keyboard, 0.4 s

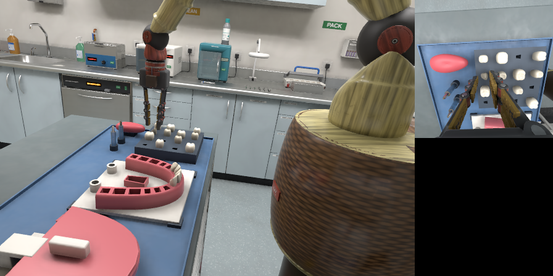R -161 313 883, 0 100 -1, 99 0 -11, 29. Base. Camera 404, 4 38 92, 100 -10 0

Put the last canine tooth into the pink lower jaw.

> s1
